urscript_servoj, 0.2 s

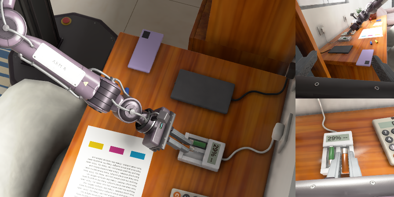R joints 26 52 -44 58 -9 -2 -116, 651 -479 65, 81 0 -59, 0 -100 0, 13. L joints 22 71 -80 110 19 32 -154, 392 107 190, 43 -90 -7, -86 -39 -33, 110. Torso joints 789. Camera 724 -1030 1333, -15 46 -88, 95 32 0
servoj([0.4500, 0.9019, -0.7755, 1.0182, -0.1611, -0.0294, -2.0284]) # right
rq_move(226) # right
servoj([0.3921, 1.2362, -1.4018, 1.9242, 0.3365, 0.5604, -2.6930]) # left
rq_move(0) # left
set_torso([0.789])

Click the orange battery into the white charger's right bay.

servoj([0.4705, 0.8817, -0.7824, 0.9830, -0.1645, -0.0205, -2.0388]) # right
rq_move(255) # right
servoj([0.3926, 1.2356, -1.4014, 1.9232, 0.3358, 0.5605, -2.6922]) # left
